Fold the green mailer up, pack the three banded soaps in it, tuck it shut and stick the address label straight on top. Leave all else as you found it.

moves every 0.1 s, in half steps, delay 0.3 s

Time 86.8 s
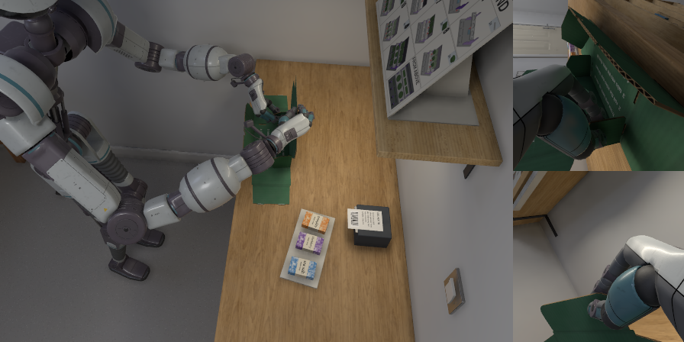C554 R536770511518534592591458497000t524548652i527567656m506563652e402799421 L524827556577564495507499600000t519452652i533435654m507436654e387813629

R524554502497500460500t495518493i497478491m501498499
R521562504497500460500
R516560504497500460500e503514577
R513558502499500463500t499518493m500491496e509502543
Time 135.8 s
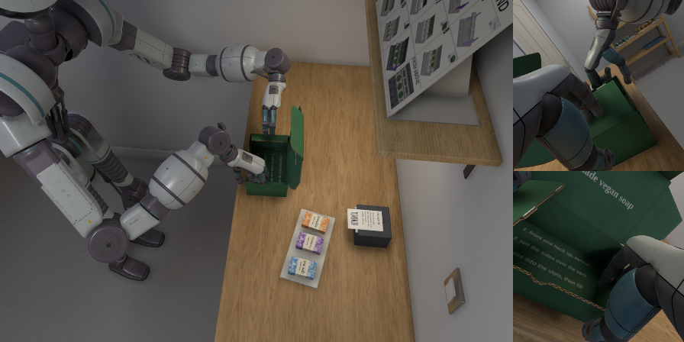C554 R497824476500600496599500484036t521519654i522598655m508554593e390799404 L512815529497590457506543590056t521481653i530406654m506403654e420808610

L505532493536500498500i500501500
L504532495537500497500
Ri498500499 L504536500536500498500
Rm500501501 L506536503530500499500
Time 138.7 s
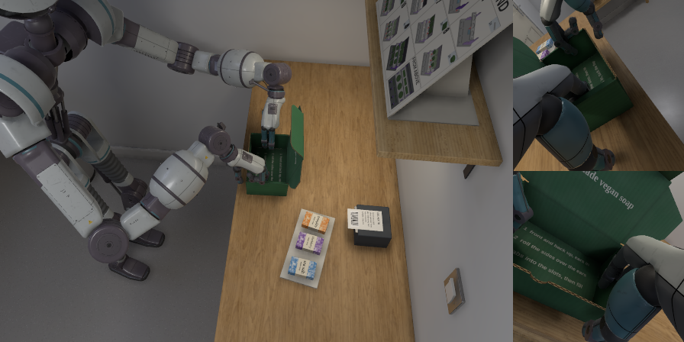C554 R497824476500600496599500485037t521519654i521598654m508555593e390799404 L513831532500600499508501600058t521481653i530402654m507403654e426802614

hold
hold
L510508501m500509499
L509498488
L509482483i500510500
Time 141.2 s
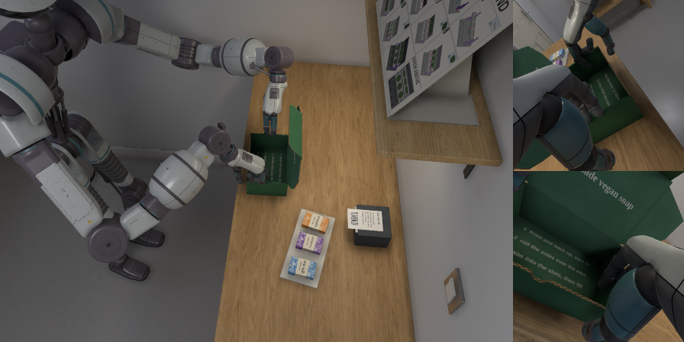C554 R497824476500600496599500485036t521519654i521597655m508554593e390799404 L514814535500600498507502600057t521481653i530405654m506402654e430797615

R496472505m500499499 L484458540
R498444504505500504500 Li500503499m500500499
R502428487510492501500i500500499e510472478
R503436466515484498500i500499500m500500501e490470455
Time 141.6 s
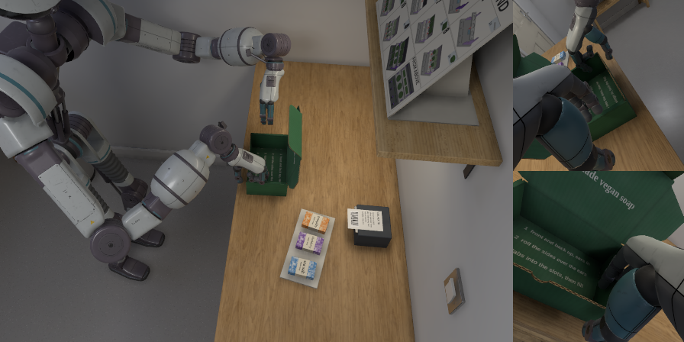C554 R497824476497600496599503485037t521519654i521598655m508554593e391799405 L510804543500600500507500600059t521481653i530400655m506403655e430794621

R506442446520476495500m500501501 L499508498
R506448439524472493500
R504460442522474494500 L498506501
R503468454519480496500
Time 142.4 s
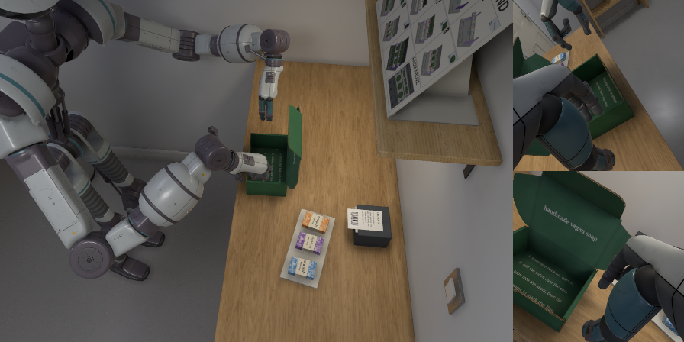C554 R498799463501599517600498509036t521519654i521597655m508554593e385790389 L510803543500600500507500600058t521481653i530402655m506403654e430793623

hold
hold
R497504499 L497504499
R495504499 L494504501
R493504500
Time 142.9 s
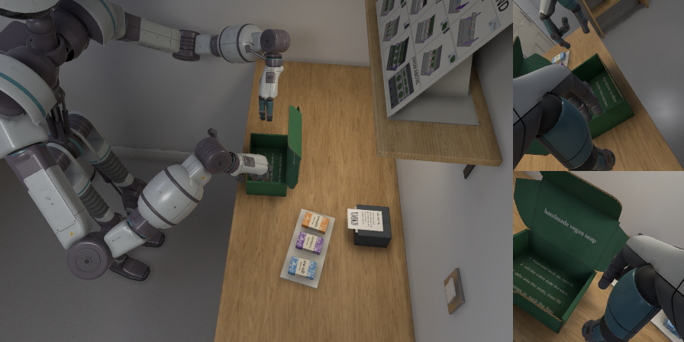C554 R498799463501598518599497510036t521519654i521597655m508554593e384790388 L510803544500600500507500600058t521481653i530402655m506403654e430793623

hold
hold
hold
Ri500501500
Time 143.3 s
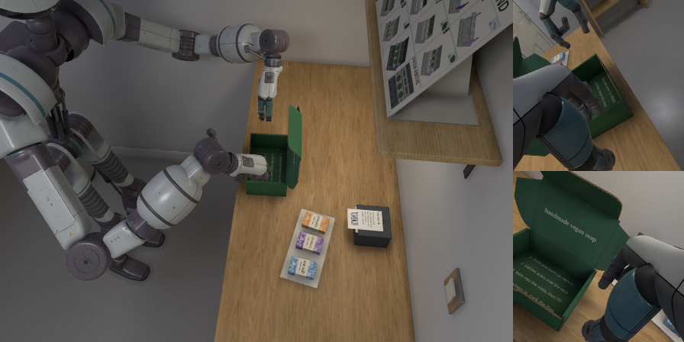C554 R498799462501598518599497510036t521519654i521597655m508554593e383790388 L509803544500600500507500600058t521481653i530402655m506403654e429793623

Rt500495500i501506501m500500505
Rt500485501i501517501m499505526
Rt500476500i503521501m498532552
Rt501474498i506521499m498562553
Rt501482498i506515498m499569532
Rt500490498i505509498m500538509
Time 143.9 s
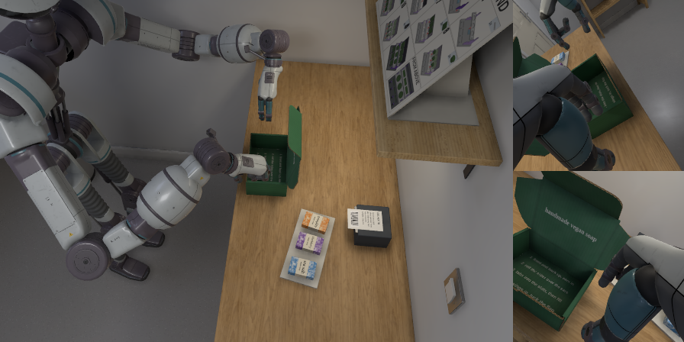C554 R497799462501598518599497510046t521513654i522605656m508554602e383790388 L509803544500600500507500600058t521481653i530402655m506403654e429793623

Rm500520500
Rm500507499
R507502492498502501500t500502501i501497501m500498500 L501500502499496503500t500498500i500502500m500501500
R527504459489506502500t500505501i501493501m500496499 L508492507496484509500t500495500i500506500m500505500e499506494
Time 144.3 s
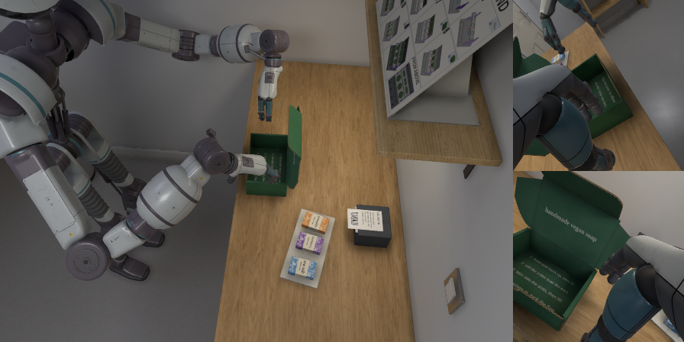C554 R497800462501598518599498510117t522487652i528627654m506623655e383790388 L509803544500600500507500600058t521481653i530402655m506403654e429793623

R549504425480510502500t500509502m500496500 L517486513495472515500t500491500i500509500m500508500
R561506407474514503500t500506501i500495500m500496500 L522484517492466518500t500499500i499500500m500502501
R563508405474514503500t500504501i500497500m500496500 L523482519492466518500t501491498i499506499m500502499
R562506408474514503500t500502500 L520482518492466518500t500500499i500502500m500501500
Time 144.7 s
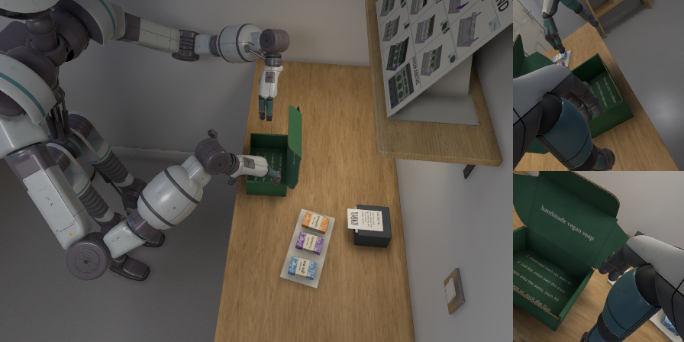C554 R499800459500599515600498508117t521488652i530625655m506625655e384789387 L510802544497600499503501600055t521479653i530404655m506404654e429794623

R561504407474514503500t500501500 L518482519492466518500t500497500i500505500m500505500
R561504407473514502500 L518482519492466518500t499499501i500503501
R561506407473514502500 L520484518492466518500m500504500
R561506407473514502500t500500499e537464504 L520482518492466518500t500492499i500506499m500503499
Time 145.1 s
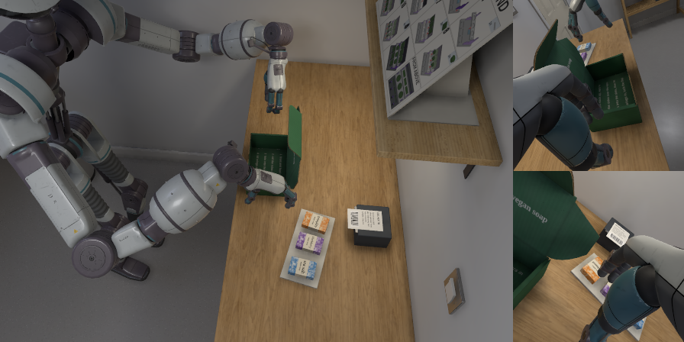C554 R511801442499600500600501500106t521494654i530620655m506621655e391782386 L513799547486599493481505598043t522473653i529410654m506408654e429794623

R564506407475514501500t500503501i500496500m500497500e538462506 L520484518492466518500t502479495i500514496m500507498
R563508405475512501500t500500499i500500499m500499500 L520482518492466518500t500501500i500499500m500500501
R556516414473512502500t500504500i500499500m500499500 L519486517492466518500m500498501
R543542438473514502500t500499499i500503500m500501500 L523490512492466518500
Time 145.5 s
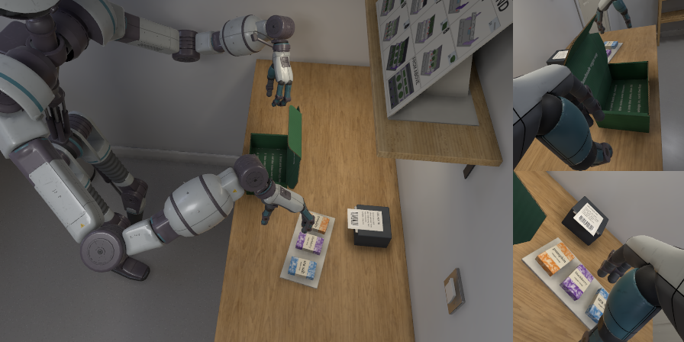C554 R525802419495598481599503488104t521495654i530620655m506620654e399775387 L517795551474595481454506589035t521470653i530415655m506414654e428794623

R528566465475512501500i500501500 L527496507492466518500t500504501
R514576487478510501500 L529498502492466518500
R505564497484508500500t500499500 L530498499491466517500
R501536502490504499500 L530498496491466517500
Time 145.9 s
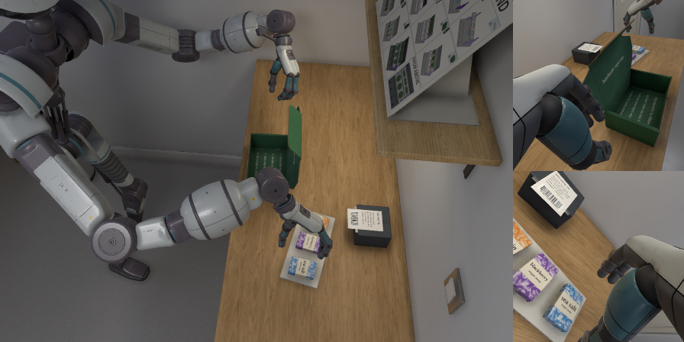C554 R536805401490593465597502478100t521498653i530619655m506619654e407769391 L521791554468589468433502574034t521469653i530415655m506414654e428794624

R498514501 L529500497492466518500
L529500497492466518500e501512481
R498502501 L529500497492464518500
L529502497492464518500
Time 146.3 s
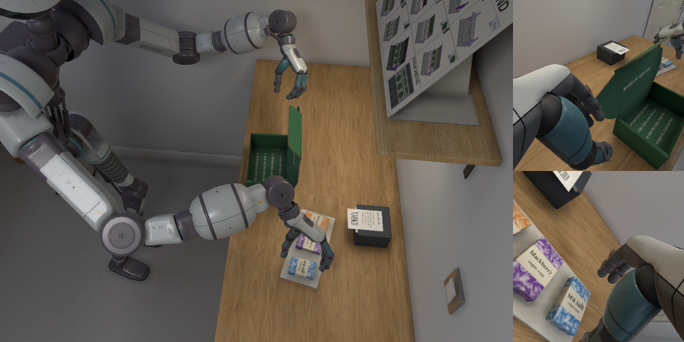C554 R538818399486588455596500472103t521496653i530619654m506619654e409773396 L528790553465582454417496556036t521470653i530414655m506414654e428796622

L529500497494466517500
L529500497492466518500
L529500497491466517500
L526500497493468516500
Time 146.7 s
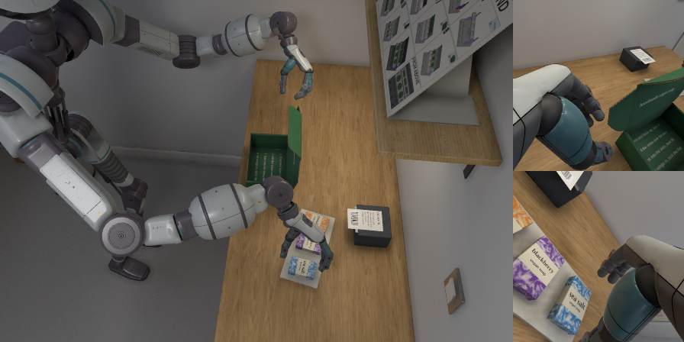C554 R537818399487588455596500472103t521496653i530619654m506619654e409773396 L533790552467575443408487537036t521470653i530414655m506414654e428798618

L521500497495474515500
L512500497498484508500
hold
hold
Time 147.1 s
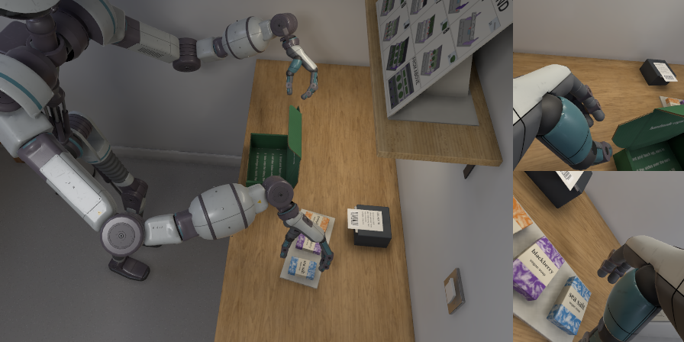C554 R538818399487588455596500472103t521496653i530619654m506619654e409773396 L540790551473566430404475513036t521470653i530414655m506414654e429799615

hold
hold
L501500502
R500498500 L501498502
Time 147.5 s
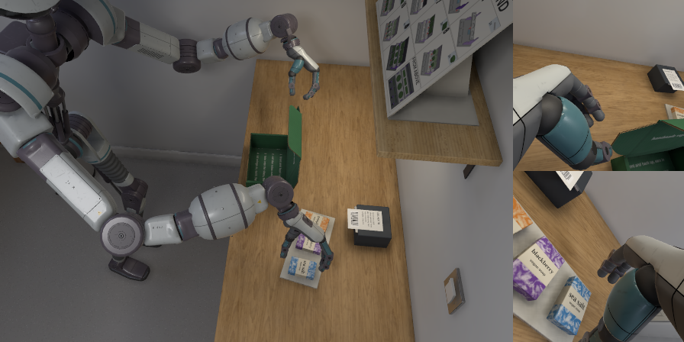C554 R538818399487588455596500472103t521496653i530619654m506619654e409773396 L542789551476565428404471506036t521470653i530414655m506414654e429799614

R501496502 L501496502
hold
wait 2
R500526500e498502501
R500550500
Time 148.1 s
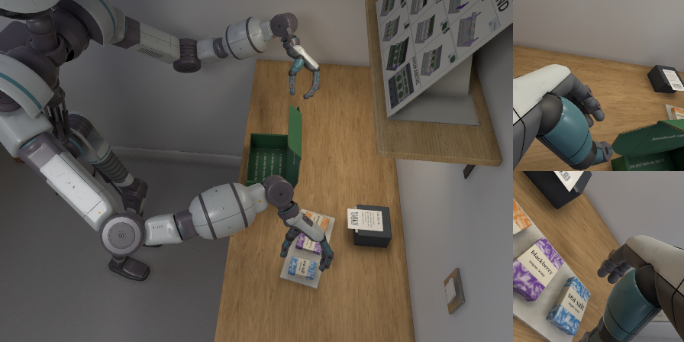C554 R538817399487588455596500472103t521496653i530619654m506619654e409773396 L542789551476565428404471506036t521470653i530414655m506414654e429799614

R499560498
R500550500
R500532500
R499520503
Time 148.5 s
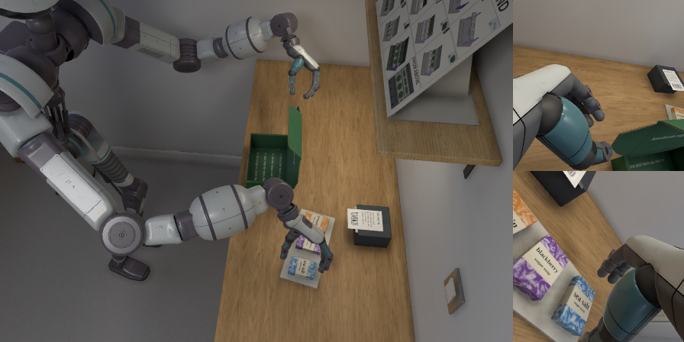C554 R538822399487588455596500472103t521496653i530619654m506620654e409774397 L542789551476565428404471506036t521470653i530414655m506414654e429799614

hold
R500502500
hold
hold
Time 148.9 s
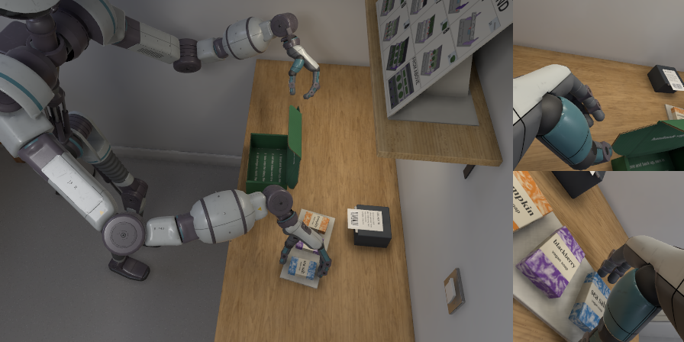C554 R538830399487588455596500472103t521496653i530619654m506620654e408777399 L542789551476565428404471506036t521470653i530414655m506414654e429799614

Rt500504500i500496500m500496500
Rt500507500i500492500m500493500
Rt500510500i500490500m500490500
Rt500510500i500489500m500490500
Rt500510500i500494500m500495500
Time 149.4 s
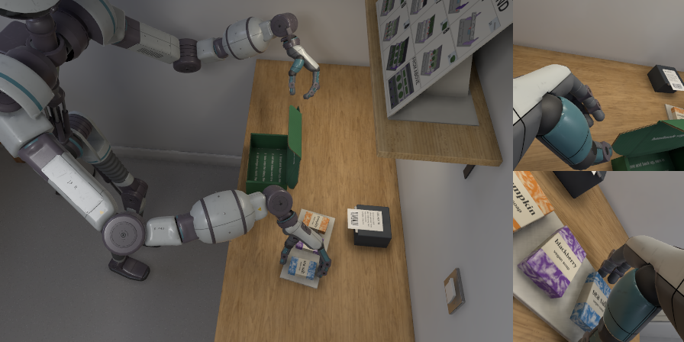C554 R538830399487588455596500472101t521497653i530618654m506619654e408777399 L542789551476565428404471506036t521470653i530414655m506414654e429799614

Rt500499500i500499500m500495500
Rt500502500i500497500m500499500
Rt500509500i500492500m500497499
Rt501518500i500488500m500496500
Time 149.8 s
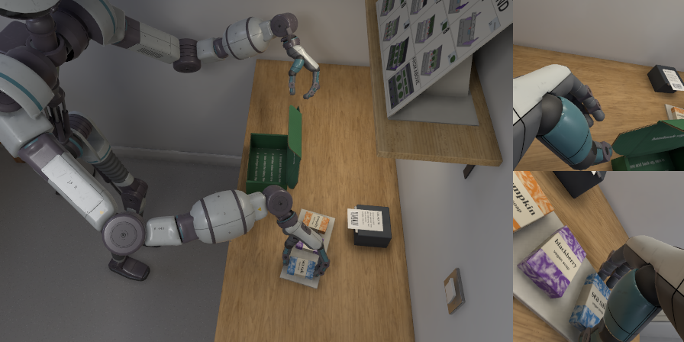C554 R538830399487588455596500472080t521507653i530608654m506608654e408777399 L542789551476565428404471506036t521470653i530414655m506414654e429799614

Rt501519500i499488500m500495500
R500490500t501520500i499487500m500494500
R500474500t501519499
R500452500i500485499
R499432503501498502500
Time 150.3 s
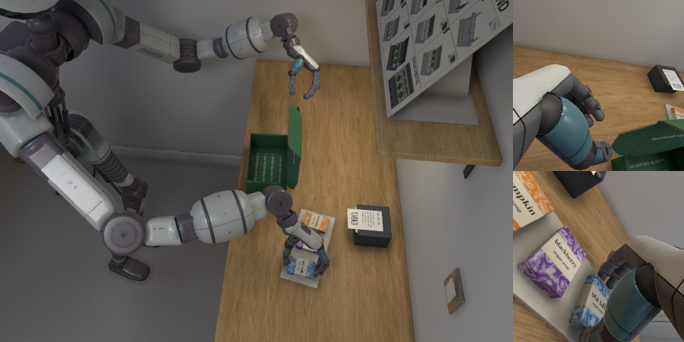C554 R538830399487588455596500472078t522508653i530607654m506607655e408777399 L542789551476565428404471506036t521470653i530414655m506414654e429799614

R493426508501492502500e498474473
R486434515500480500500e482478462
R477450520500470500500
R471458526501464502500 L499498498
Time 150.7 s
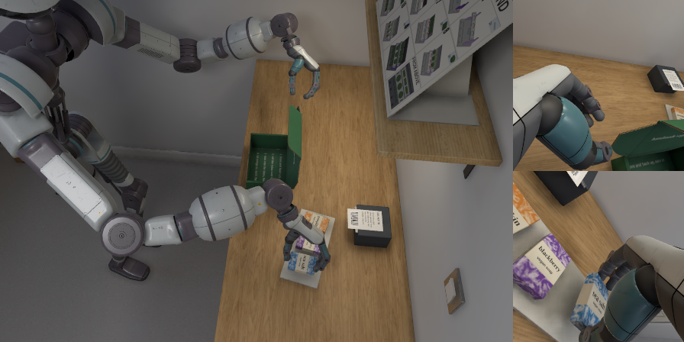C554 R538819399487588455596500473076t522509653i531607655m506603654e409774397 L542789551476565428404471506036t521470653i530414655m506414654e429799614

R469464530501462502500
R466472534501460502500
R464480537503460501500
R463488540503460501500
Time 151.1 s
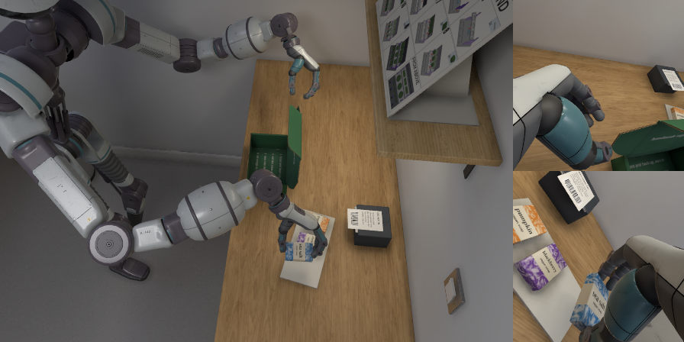C554 R533809404497588453600500495076t521509653i531607655m506603654e403771389 L542789551476565428404471507036t521470653i530414655m506414654e429799614

R461496541503460501500
R460500542501460502500e461492465
R460500542501460502500e462488467
R460498542503460501500e464488470
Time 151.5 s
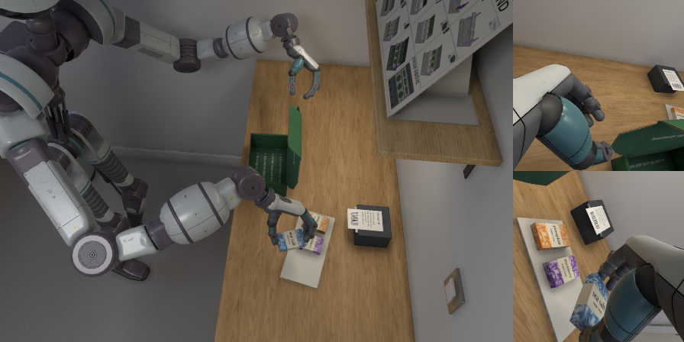C554 R527805412511588454597500523076t521509653i531607655m506603654e395770380 L542789551476565428404471507036t521470653i530414655m506414654e429799614

R460498542503460501500
R461502541503460501500
R461500541503460501500
R461500541501460502500
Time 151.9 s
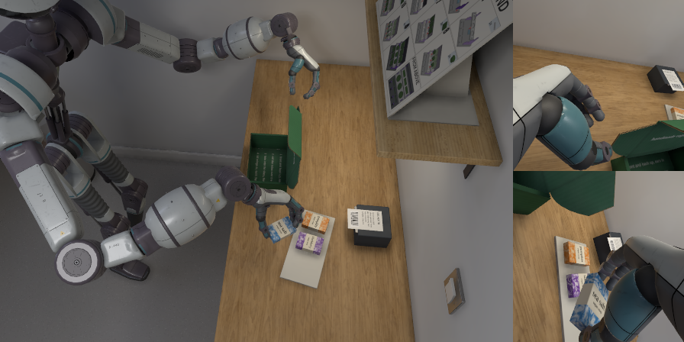C554 R519804421524588459587500550076t521509653i531607655m506603654e387769374 L542789551476565428404471506036t521470653i530414655m506414654e429799614

R460500539501460502500
R461500541501460502500
R462498538503460501500
R463498540503460501500
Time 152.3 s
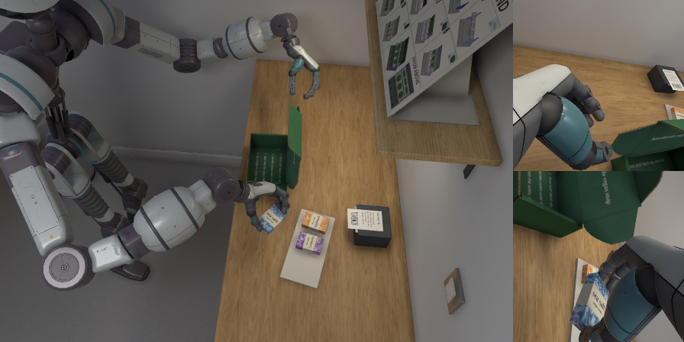C554 R511804430534588467569501573076t521509653i531607654m506603654e381766369 L542789551476565428404471506036t521470653i530414655m506414654e429799614

R465500539501460502500
R465500539501460502500
R465498539501460502500
R465498539503460501500
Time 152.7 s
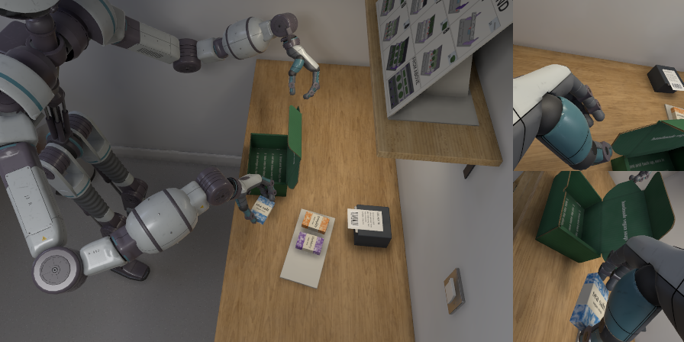C554 R505804437542588477548500588076t521509653i531607654m506603654e377764365 L542789551476565428404471506036t521470653i530414655m506414654e429799614

R471500549501464502500
R484502565501472502500
R501504585501482502500
R514508600e561516541
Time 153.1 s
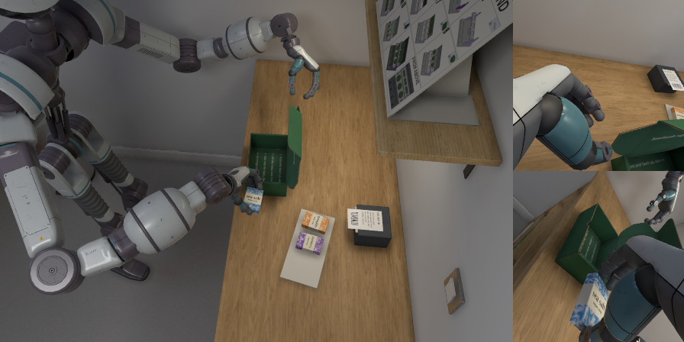C554 R497803447547588491518500598076t521509653i531607655m506603654e376762364 L542789551476565428404471506036t521470653i530414655m506414654e429799614

R523508611501498502500e570516549
R526504612
R523504611
R523506611
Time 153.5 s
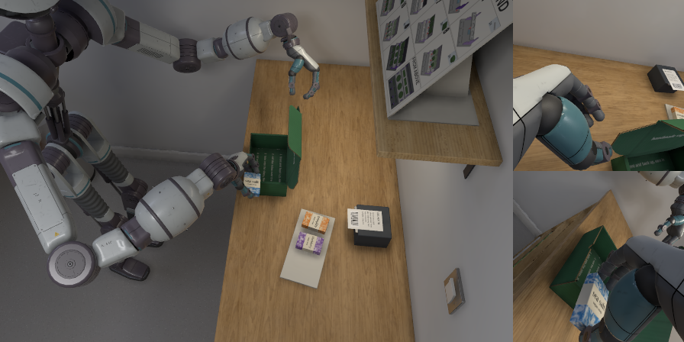C554 R497805465547588496507500600076t521509653i531607654m506603654e384765370 L542789551476565428404471506036t521470653i530414655m506414654e429799614

R523506607
R520504597
R513502571
R506502534
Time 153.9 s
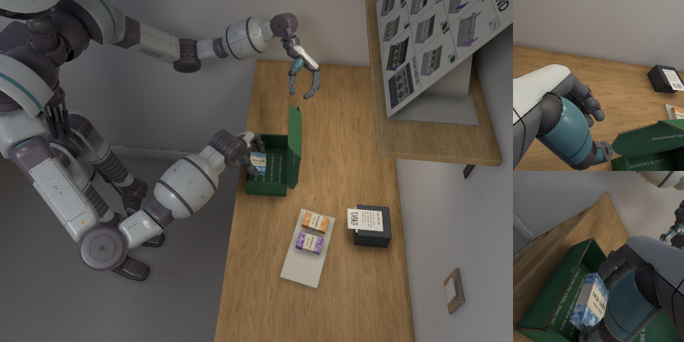C554 R502806486546589496508500600076t521509653i531607654m506603654e399769383 L542789551476565428404471506036t521470653i530414655m506414654e429799614

hold
R498498497i498485499m501498500
hold
hold
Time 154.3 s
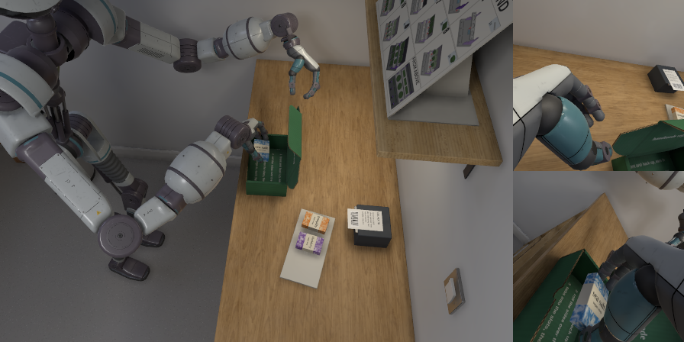C554 R505807501546589496508501600076t521509653i531607654m506603654e407772393 L542789551476565428404471506036t521470653i530414655m506414654e429799614

R523522500
R545544497
R554558497
R551554496
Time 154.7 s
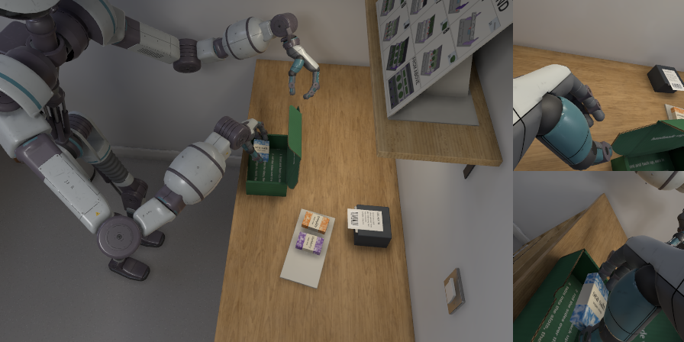C554 R505807501546588496507500600076t522509653i530607654m506603654e407772393 L542789551476565428404471506036t521470653i530414655m506414654e429799614

R537556497e509512523
R522558499e503514517
R512554500
R509546499
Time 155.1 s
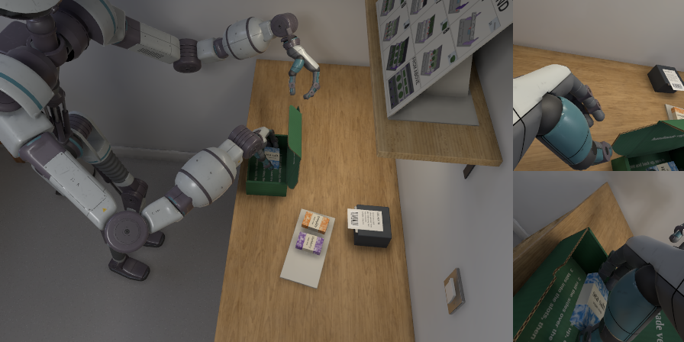C554 R515817500546589497507500600076t521509653i530607654m506603654e409775398 L542789551476565428404471506036t521470653i530414655m506414654e429799614

R512530497
R511520498
R506514499
R501508502
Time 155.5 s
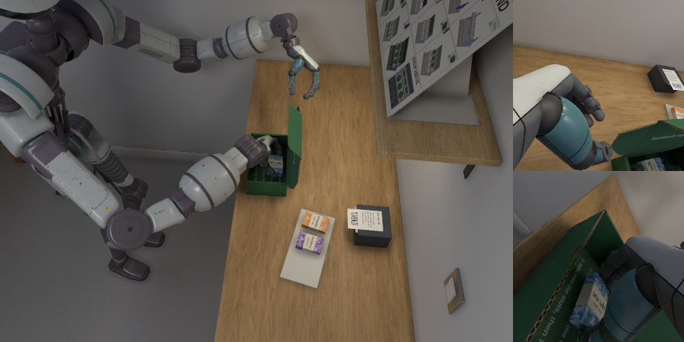C554 R519829500546589496507500600076t521509653i530607654m506603654e410778402 L542789551476565428404471506036t521470653i530414655m506414654e429799614

R500506500
hold
hold
Rt501509500i499493500m500499500
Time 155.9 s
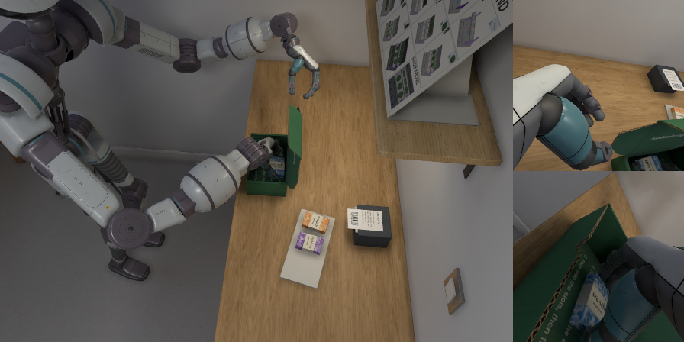C554 R520830500547588497507500600076t522509653i530607654m506603654e410779403 L541789551476565428404471506036t521470653i530414655m506414654e429799614

R500500500498500501500t500501500i500500501m500500501
R500494500t500499500i500501500m500501500
R500486500
R496464500t500499500i500500499m500502500
R485442502t500499500i500501500m500502500
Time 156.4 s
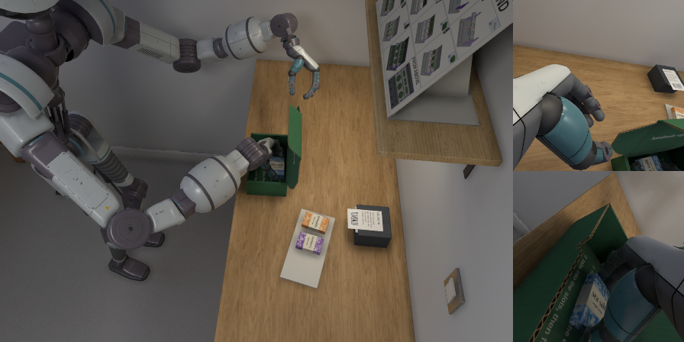C554 R520831500547588497507499600077t522508653i530608655m505603654e409779403 L542789551476565428404471506036t521470653i530414655m506414654e429799614

R467426503t500496500i500505500m500507500
R448424502t500493500i500508500m500511500
R437428495501504502500t500490500i500509500m500513501
R436436486501508502500t500493500
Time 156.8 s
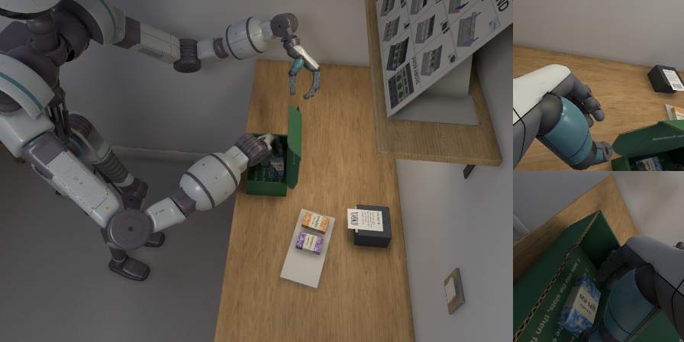C554 R519824500547588497507500600080t522506653i530609654m506605654e410777401 L542789551476565428404471506036t521470653i530414655m506414654e429799614

R448458458505520504500
R465476432507530505500i499501500e448496447
R474492416508536507500e440500445
R479490413508538507500
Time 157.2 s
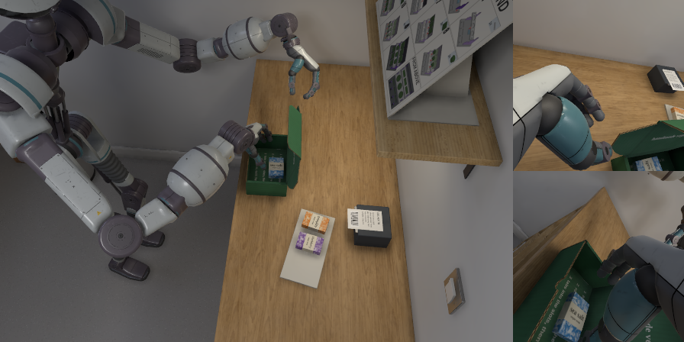C554 R507809499547588495510500599101t522497653i530619654m506618655e406773393 L542789551476565428404471507036t521470653i530414655m506414654e429799614

R478494411508538507500
R479494413508538507500
R479494413508538507500
R481494412508538507500
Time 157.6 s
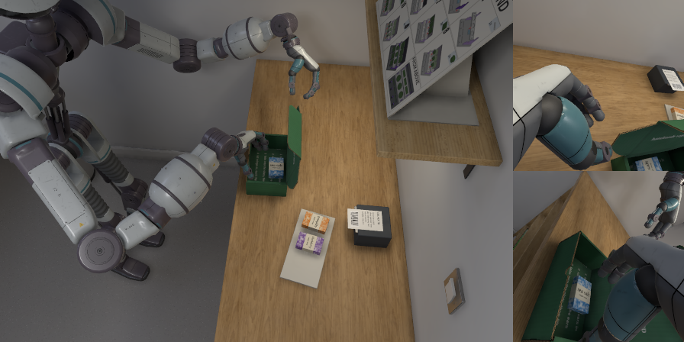C554 R500805483541591490534495594103t521496653i530620654m506619655e394773382 L542789551476565428404471506036t521470653i530414655m506414654e429799614

R491492413507538505500
R506492415507538505500
R529494423507538505500
R549496425508540507500
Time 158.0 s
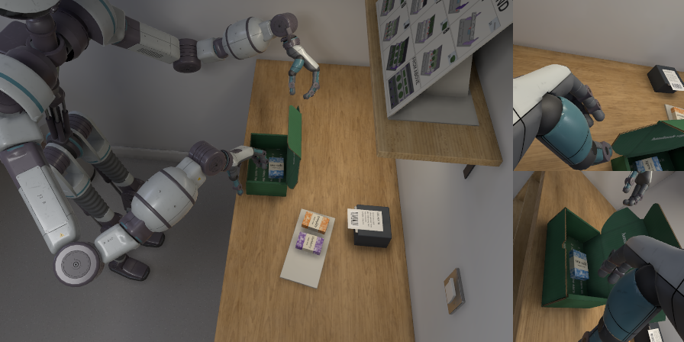C554 R496804464534593486558491581103t522496653i530620654m506619655e382773373 L542789551476565428404471506036t521470653i530414655m506414654e429799614

R560496428508538507500
R563496429506538506500
R565494430505538504500e530494512
R567494436507538505500
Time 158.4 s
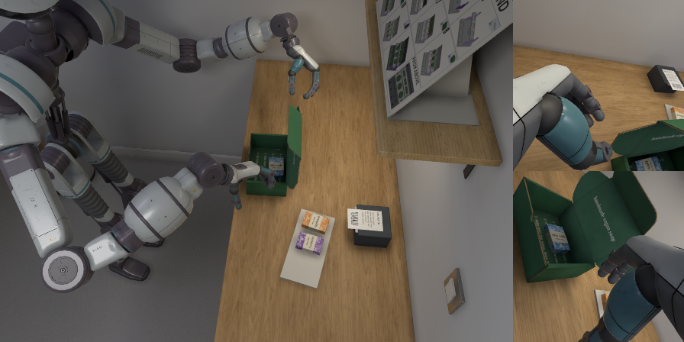C554 R500802447525595484579489561103t522496653i530620654m506619655e377773371 L542789551476565428404471506036t521470653i530414655m506414654e429799614

R576498447507538505500
R586502461507540505500
R594504471506540503500
R596504474506538503500
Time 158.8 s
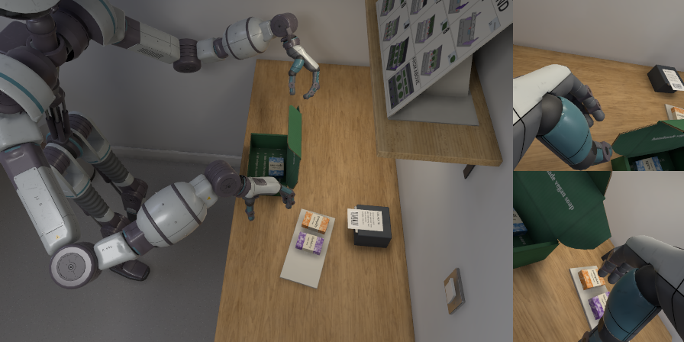C554 R513802433516597484593490536103t522496653i530620654m506619655e383773374 L542789551476565428404471506036t521470653i530414655m506414654e429799614

R593504473505538504500e577486557
R587510475505538504500
R568530481506538503500
R542554489506538503500
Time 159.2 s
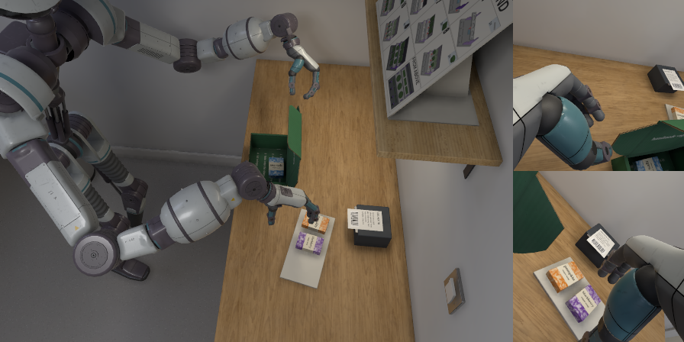C554 R531802425508599488599493508103t522496653i529620654m506619655e397773384 L542789551476565428404471506036t521470653i530414655m506414654e429799614

R520570495505536504500
R509568499504530502500
R501544502503518501500
R499518503
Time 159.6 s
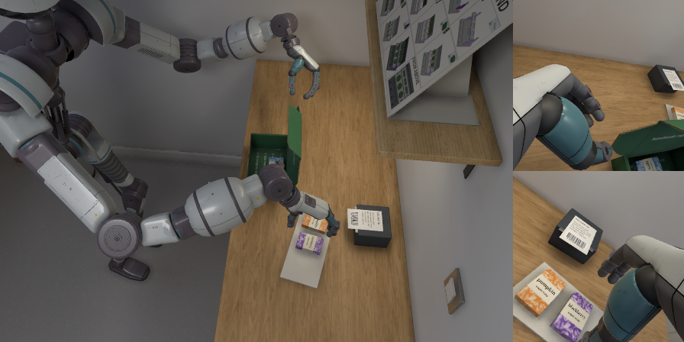C554 R544808421500600493598498480103t522496653i529620654m506619655e409772396 L542789551476565428404471506036t521470653i530414655m506414654e429799614

hold
hold
hold
hold
